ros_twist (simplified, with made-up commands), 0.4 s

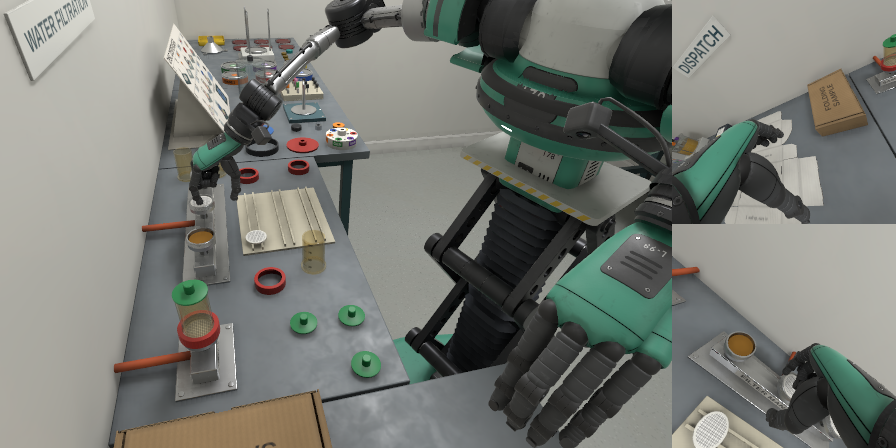R 488 -399 103, 2 -1 -100, 96 -28 3, 35, tips 15 12 125, 15 81 126, 6 43 74, -10 40 66, -21 39 59. L 440 270 287, 1 0 -100, -100 0 -1, 96, tips 15 12 123, 21 -106 124, 4 -106 125, -13 -107 122, -28 -104 102. Camera 714 330 585, -48 -64 -60, -82 57 3

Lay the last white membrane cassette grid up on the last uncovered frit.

right_twist: {linear: {x: -0.104, y: 0.125, z: -0.067}, angular: {x: 0.01, y: 0.00, z: 0.23}}
right_gripper: {position: 0.035}
right_thumb: {thumb_x: 0.000, thumb_y: 0.000, thumb_z: 0.000}
right_index: {index_x: 0.000, index_y: 0.000, index_z: 0.000}
right_middle: {middle_x: 0.000, middle_y: 0.000, middle_z: 0.000}
right_ring: {ring_x: 0.000, ring_y: 0.000, ring_z: 0.000}
right_little: {little_x: 0.000, little_y: 0.000, little_z: 0.000}
left_twist: {linear: {x: 0.000, y: 0.000, z: 0.000}, angular: {x: 0.00, y: 0.00, z: 0.00}}
left_gripper: {position: 0.096}
left_thumb: {thumb_x: 0.000, thumb_y: 0.000, thumb_z: 0.000}
left_index: {index_x: 0.000, index_y: 0.000, index_z: 0.000}
left_middle: {middle_x: 0.000, middle_y: 0.000, middle_z: 0.000}
left_ring: {ring_x: 0.000, ring_y: 0.000, ring_z: 0.000}
left_little: {little_x: 0.000, little_y: 0.000, little_z: 0.000}
